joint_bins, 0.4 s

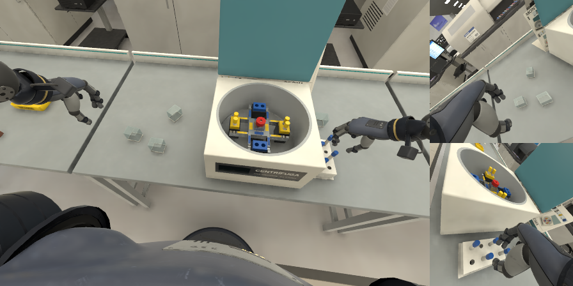R joints 81 71 -102 94 115 -41 -49, 514 -340 143, 0 0 -100, 58 82 0, 28, tips 15 25 124, 24 68 125, 6 69 125, -10 40 66, -22 39 59. L joints 118 109 -112 135 65 -70 38, 381 420 279, 0 0 -100, -99 -15 0, 44, tips 15 -17 124, 24 -76 126, 7 -76 125, -10 -40 66, -21 -39 59. Torso joints 749. Base. Camera 118 14 666, 51 11 -85, 21 -98 0

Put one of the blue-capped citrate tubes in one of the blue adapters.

127 127 128 126 129 129 126 76 128 128 128 128 128 128 128 128 128 128 128 128 128 128 128 128 128 128 128 128 128 128 115 128 128 128 128 128 128 128 128 128 128 128 128 128 128 128 128 128 128 128
